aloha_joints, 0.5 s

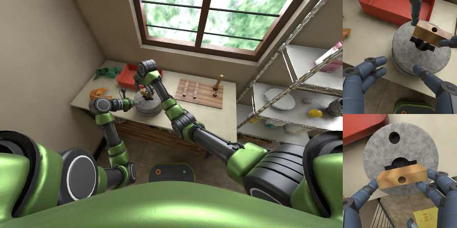R joints -34 42 73 17 -78 154, 620 184 180, 1 0 -100, -47 -88 0, 74, tips 0 -46 145, 12 53 146, -12 37 147. L joints 18 -1 132 50 -101 83, 519 251 191, 61 2 -79, 3 -100 0, 47, tips 0 33 145, 12 -32 146, -12 -32 147. Torso joints 567. Base. Camera 100 2 795, 49 0 -87, 0 -100 0
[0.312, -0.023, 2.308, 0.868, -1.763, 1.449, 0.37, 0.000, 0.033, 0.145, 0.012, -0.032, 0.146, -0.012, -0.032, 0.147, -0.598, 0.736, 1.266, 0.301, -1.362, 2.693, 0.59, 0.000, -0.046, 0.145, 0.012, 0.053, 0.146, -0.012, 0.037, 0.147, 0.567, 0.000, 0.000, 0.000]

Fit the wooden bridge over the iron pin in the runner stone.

[0.312, -0.023, 2.308, 0.868, -1.763, 1.449, 0.38, 0.000, 0.033, 0.145, 0.012, -0.031, 0.146, -0.012, -0.031, 0.146, -0.600, 0.725, 1.256, 0.289, -1.347, 2.696, 0.47, 0.000, -0.036, 0.145, 0.012, 0.037, 0.146, -0.012, 0.037, 0.147, 0.567, 0.000, 0.000, 0.000]
